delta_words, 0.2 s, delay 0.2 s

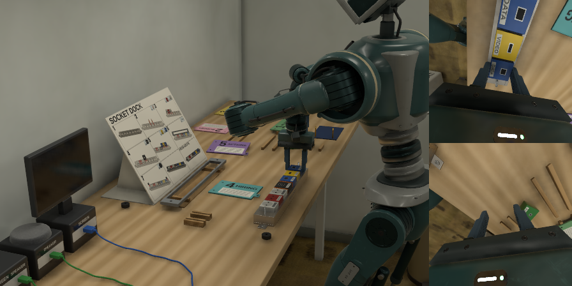R 292 655 2062, 1 100 0, -61 1 79, 55. L 251 708 1822, 0 100 0, -93 0 37, 43. Base. Camera 757, -1 32 95, 100 2 0

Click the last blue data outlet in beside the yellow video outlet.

R right 0 L down 17 tipaway 0 close 10 B500500500
